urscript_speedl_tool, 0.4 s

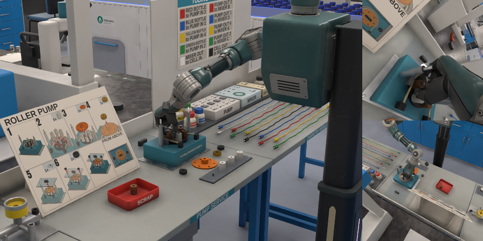R -45 670 1762, 15 97 20, -81 1 59, 13, tips 15 27 124, 16 67 125, 6 43 74, -9 40 66, -21 39 59. Base. Camera 768, 0 33 94, 100 0 0

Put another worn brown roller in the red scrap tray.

speedl(in_tool([0.001, 0.000, 0.001, 0.00, 0.00, 0.00]), a=5)
rq_move(235)
set_thumb([0.000, 0.009, 0.000])
set_index([0.000, -0.009, 0.000])
set_middle([0.000, 0.000, 0.000])
set_ring([0.000, 0.000, 0.000])
set_little([0.000, 0.000, 0.000])
set_base([0.000, 0.000, 0.000])
